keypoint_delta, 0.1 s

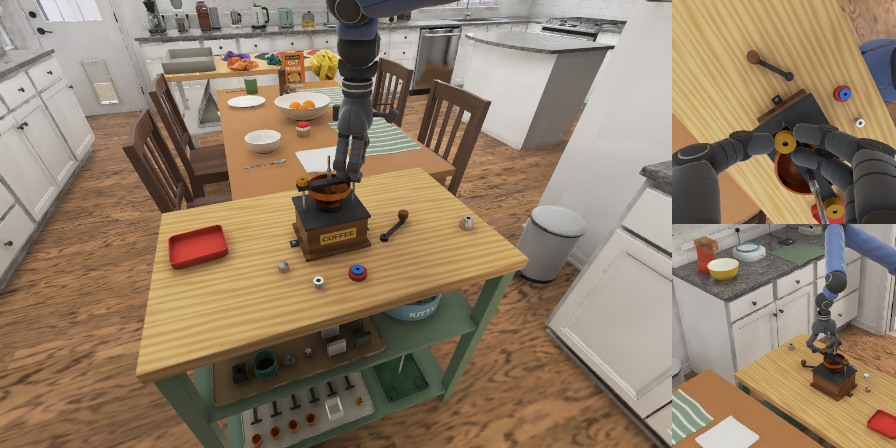R 42 353 641, 0 100 -1, -31 -1 -95, 20, tips 0 -22 158, 15 20 160, -15 20 160. Base. Head -3 38. Camera 526, 0 62 79, 100 0 0

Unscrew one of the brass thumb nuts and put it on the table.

R501501500515499497486499502t500501501i500501500m500500500 B500500500 E501500
